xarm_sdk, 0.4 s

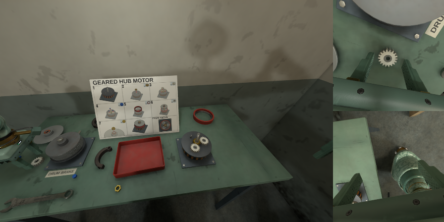R 318 -356 234, 0 -1 -100, -92 -38 1, 110. L 305 607 31, -1 0 -100, -90 -43 1, 56. Base. Camera 173 15 487, 76 13 -64, 17 -99 0
right.set_servo_cartesian([318.5, -355.7, 233.8, 179.6, -0.6, -67.6])
right.set_gripper_position(850)
left.set_servo_cartesian([304.8, 607.0, 31.1, 179.4, 0.2, -64.5])
left.set_gripper_position(431)
base.move(0.0, 0.0, 0.0)

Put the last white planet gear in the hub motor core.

right.set_servo_cartesian([318.5, -356.0, 233.7, 179.6, -0.6, -67.6])
left.set_servo_cartesian([305.8, 607.5, 11.1, 179.4, 0.2, -65.4])
base.move(0.3, -0.1, 0.0)
